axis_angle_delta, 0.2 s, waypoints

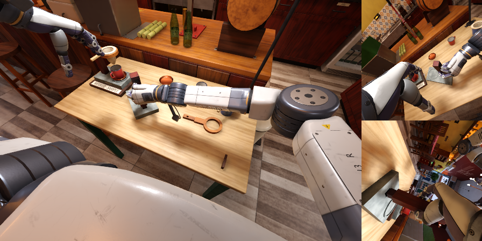R 451 370 934, 60 72 -36, -77 64 0, 26, tips 16 26 124, 24 67 125, 7 68 125, -10 43 56, -22 42 51. L 344 432 1117, 0 0 -100, -100 0 0, 96, tips 15 12 123, 21 -106 124, 4 -106 125, -13 -107 122, -28 -104 102. Base. Camera 117 29 1338, 53 23 -82, 40 -92 0

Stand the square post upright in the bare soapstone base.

right position: 0.0 0.0 -0.5; rotation: -0.92 -0.40 0.00 0.5; gripper: 1.2; thumb: 0.2 2.2 -0.7; index: -0.2 -1.3 -0.4; middle: 0.0 -1.0 -0.4; ring: 0.0 0.0 0.0; little: 0.0 0.0 0.0
left position: 0.0 0.0 0.0
